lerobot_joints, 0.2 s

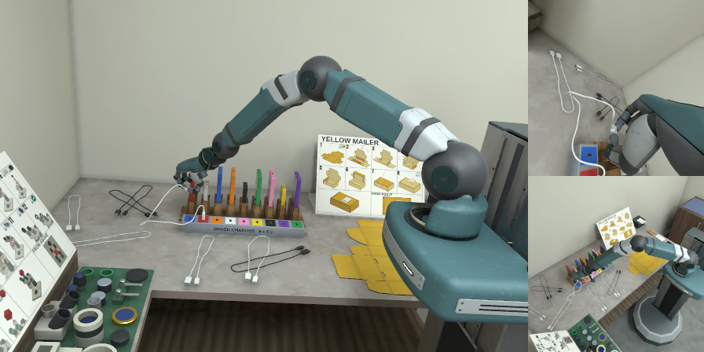R joints 44 64 72 -2 -12, 596 -508 147, 3 -21 -98, 82 -56 14, 2, tips 18 35 106, 18 58 109, 7 45 62. Torso joints 767. Base. Camera 481 743 707, -9 -93 -37, -99 5 10
{"j1.pos": 44.1, "j2.pos": 63.8, "j3.pos": 72.0, "j4.pos": -1.9, "j5.pos": -12.0, "grip.pos": 2, "thumb_x.pos": 17.8, "thumb_y.pos": 34.9, "thumb_z.pos": 106.5, "index_x.pos": 18.3, "index_y.pos": 58.3, "index_z.pos": 108.7, "middle_x.pos": 6.7, "middle_y.pos": 45.5, "middle_z.pos": 62.1, "t1.pos": 767.3, "forward.pos": 0.0, "left.pos": 0.0, "turn_left.pos": 0.0}

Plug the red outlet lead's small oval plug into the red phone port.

{"j1.pos": 45.8, "j2.pos": 62.4, "j3.pos": 70.4, "j4.pos": 3.5, "j5.pos": -4.7, "grip.pos": 0, "thumb_x.pos": 18.9, "thumb_y.pos": 47.9, "thumb_z.pos": 98.7, "index_x.pos": 21.2, "index_y.pos": 45.3, "index_z.pos": 100.8, "middle_x.pos": 6.8, "middle_y.pos": 45.5, "middle_z.pos": 62.2, "t1.pos": 767.3, "forward.pos": 0.0, "left.pos": 0.0, "turn_left.pos": 0.0}
